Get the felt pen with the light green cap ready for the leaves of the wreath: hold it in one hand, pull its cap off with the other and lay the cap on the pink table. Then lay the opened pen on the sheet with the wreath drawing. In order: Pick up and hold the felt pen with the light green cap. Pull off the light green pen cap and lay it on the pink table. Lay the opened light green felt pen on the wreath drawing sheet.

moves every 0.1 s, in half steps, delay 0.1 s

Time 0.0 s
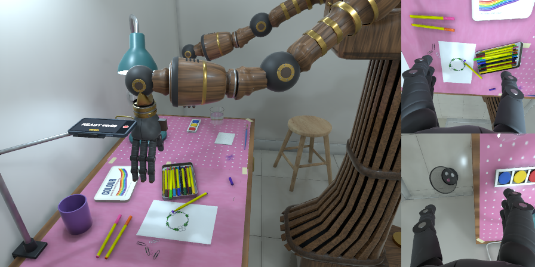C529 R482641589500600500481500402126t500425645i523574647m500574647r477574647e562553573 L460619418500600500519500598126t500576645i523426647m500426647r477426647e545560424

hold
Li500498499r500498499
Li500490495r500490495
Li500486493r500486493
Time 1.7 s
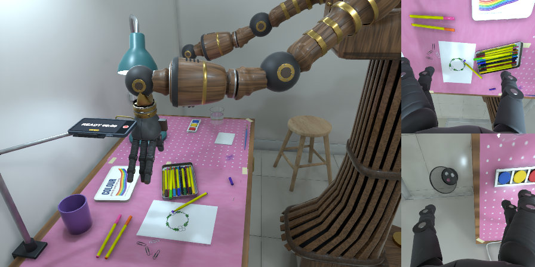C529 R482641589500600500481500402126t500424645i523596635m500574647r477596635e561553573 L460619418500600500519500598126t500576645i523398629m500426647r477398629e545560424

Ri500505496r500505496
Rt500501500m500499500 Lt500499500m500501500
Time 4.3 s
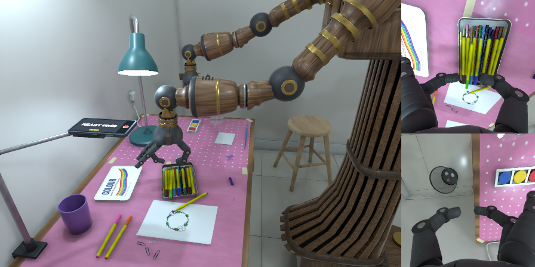C529 R482641589500600500481500402022t500478629i523602629m500518631r477602629e561553573 L467642447493600499599507508035t500530630i523398630m500477629r477398630e555573441

Rt500502499i500500501m500498499r500500501 L500498500m500497500
Rt500502500i500500499m500502501r500500499 L500500500500500500500
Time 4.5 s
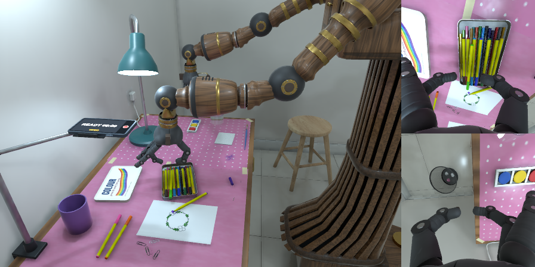C529 R482641589500600500481500402020t500478629i523602630m500516630r477602630e561553573 L466642448493600500600507507041t500531629i523398630m500472631r477398630e555573441

Li500498498r500498498
Ri500501499r500501499 Lt500498500i500498498m500501500r500498498
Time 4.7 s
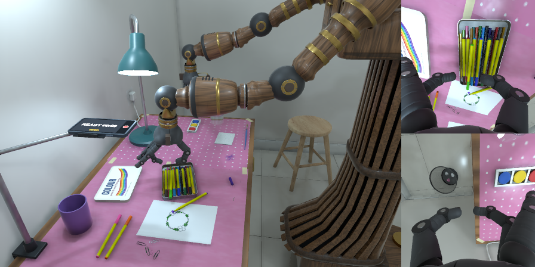C529 R482641589500600500481500402019t500479629i523601630m500516630r477601630e561553573 L466642448493600500600507507042t500531629i523399631m500471631r477399631e555573441

L502508499t500489500m500509500
L502522499t500491500
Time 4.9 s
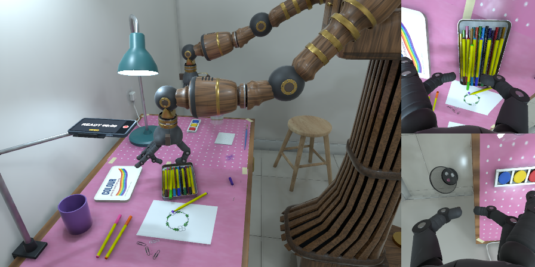C529 R482641589500600500481500402020t500480629i523602629m500517630r477602629e561553573 L466642448493600500600507507040t500530629i523399631m500472630r477399631e555573441

L499538498t500498499i500499499m500503499r500499499
L497552499t500501500i500498498m500503500r500498498
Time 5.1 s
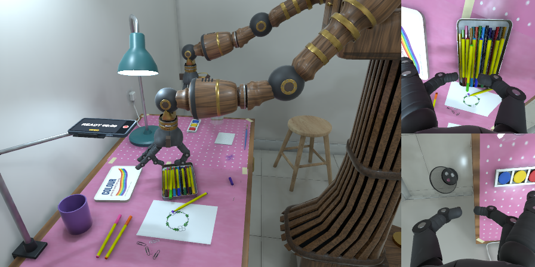C529 R482641589500600500481500402020t500480629i523603629m500517630r477603629e561553573 L466646448493600500600507507027t500523629i523399631m500478630r477399631e554572441

L498552501t500499500m500505500
L498540501m500504500
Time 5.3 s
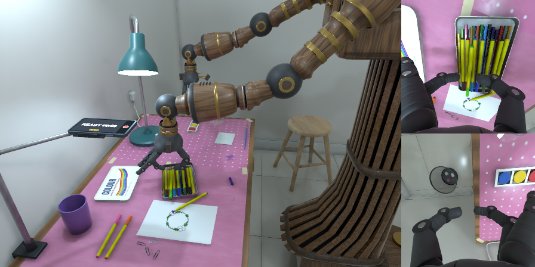C529 R482641589500600500481500402020t500480629i523602629m500518630r477602629e561553573 L466651448493600500600507507028t500524629i523400632m500478630r477400632e553571442

L500530500t500496500m500503500
L502524499t500496500
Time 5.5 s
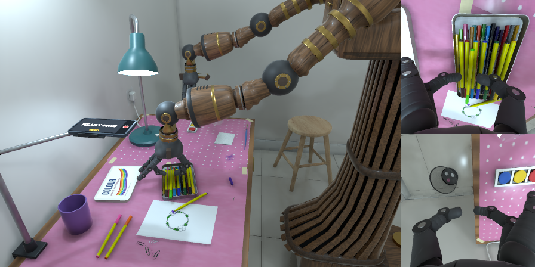C529 R482641589500600500481500402020t500480629i523602629m500518630r477602629e561553573 L466656448493600499600507507023t500523629i523400632m500482630r477400632e550568443

L502516499t500499499i500498498m500502499r500498498
L500506500t500498498i500500499m500506498r500501500
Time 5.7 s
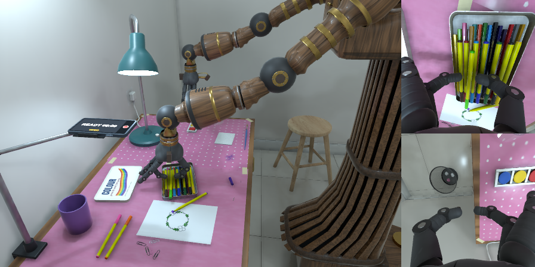C529 R482641589500600500481500402020t500480629i523602629m500518630r477602629e561553573 L466659448493600500600507507020t500521629i523400632m500483630r477400632e549567443

Lt500497498i500504503m500508497r500504503
Lt500496499i500506504m500507497r500505504
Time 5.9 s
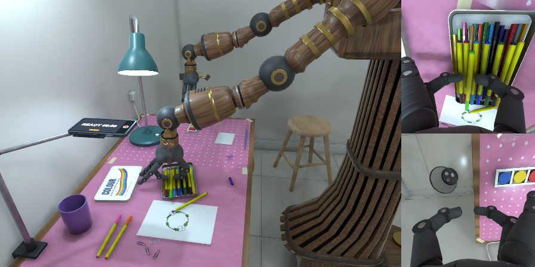C529 R482641589500600500481500402020t500480629i523602629m500518630r477602629e561553573 L466659448493600500600507507018t500520628i523401633m500484629r477401633e549567443

Li500505504m500504499r500504503
Lt500496500i500502502m500504500r500503502
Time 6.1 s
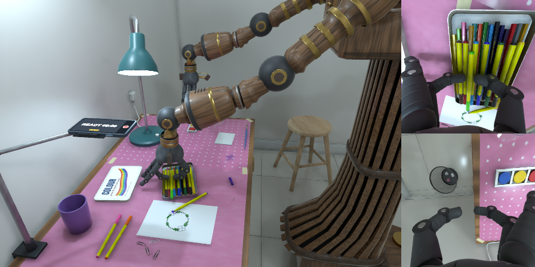C529 R482641589500600500481500402020t500480629i523602629m500518630r477602629e561553573 L466659448493600500600507507011t500518627i523407637m500489627r477407637e549567443

Li500501500m500503500r500502501
Lt500496499i500501500m500504499r500501500
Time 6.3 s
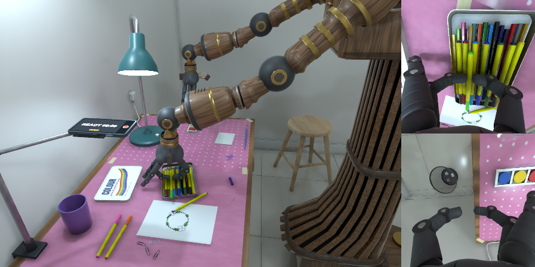C529 R482641589500600500481500402020t500480629i523602629m500518630r477602629e561553573 L466659448493600500599507507007t500516627i523410639m500491627r477410639e549567443

Lt500496499i500503502m500504499
Li500506503m500504499
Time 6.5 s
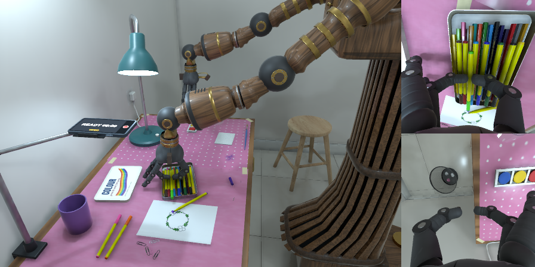C529 R482641589500600500481500402020t500480629i523602629m500518630r477602629e561553573 L466659448493600500599507507004t500515627i523411640m500493627r477415642e549567443

L500494500t500496500m500505499
L500486500t500496499i500503502
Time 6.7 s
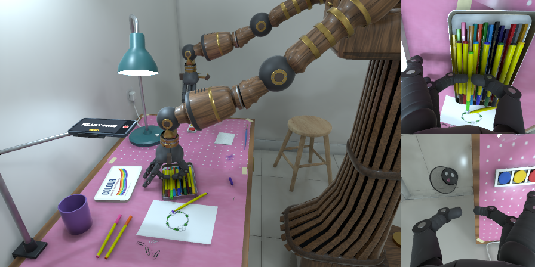C529 R482641589500600500481500402020t500480629i523602629m500518630r477602629e561553573 L466659448493600500599507507004t500514627i523413641m500493628r477416643e549567443

L500476500t500495499i500504502m500506498
L502468499t500495498m500507497
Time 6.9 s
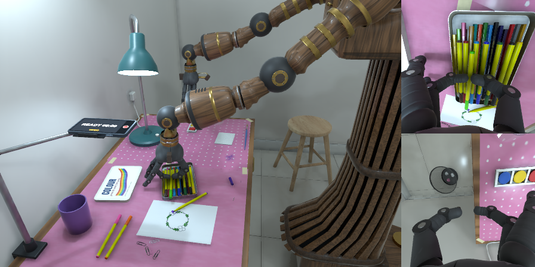C529 R482641589500600500481500402020t500480629i523602629m500518630r477602629e561553573 L466657448493600499600507507003t500514628i523416643m500493629r477416643e551569443

L502464499i500501500m500507496
L500460500t500494498i500501500m500508496
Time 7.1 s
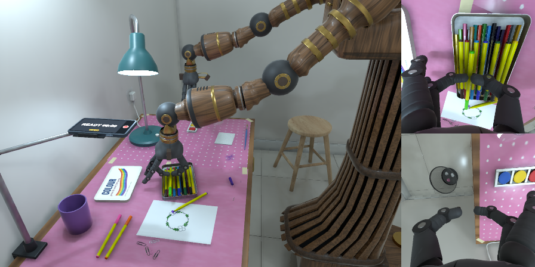C529 R482641589500600500481500402020t500480629i523602629m500518630r477602629e561553573 L466655448493600499599507507003t500513629i523419644m500493630r477416643e552570442

L500470500i500502501
hold
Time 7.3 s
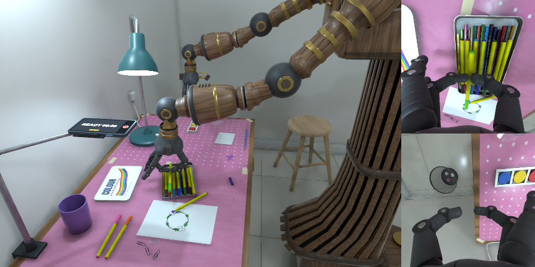C529 R482641589500600500481500402020t500480629i523602629m500518630r477602629e561553573 L466650448493600500599507507002t500513629i523419644m500493630r477416643e553572442

hold
L500498500
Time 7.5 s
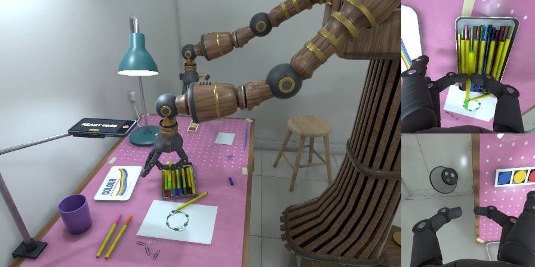C529 R482641589500600500481500402020t500480629i523602629m500518630r477602629e561553573 L466649448493600500599507507002t500513629i523421645m500493630r477416643e554572442

hold
hold
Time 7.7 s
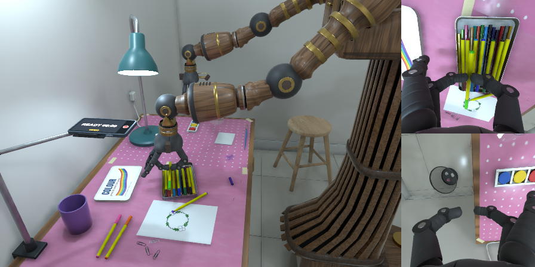C529 R482641589500600500481500402020t500480629i523602629m500518630r477602629e561553573 L466649448493600500600507507002t500513630i523422645m500493630r477416643e554572442

L502496506502496499500
L504492518504492499500
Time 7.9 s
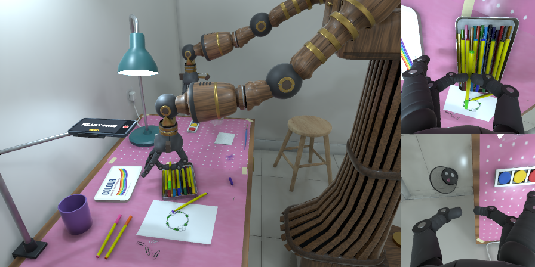C529 R482641589500600500481500402020t500480629i523602629m500518630r477602629e561553573 L466649448493600500600507507002t500513630i523422645m500493630r477416643e554572442

L505488534506486500500
L507484548508480499500
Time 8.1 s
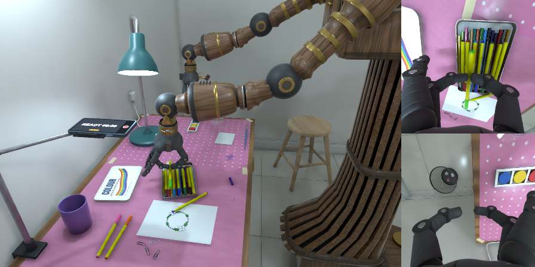C529 R482641589500600500481500402020t500480629i523602629m500518630r477602629e561553573 L466648449493600501599507510002t500513630i523422645m500493630r477416643e554572442

L511480559512474498500
L510478568514470498500
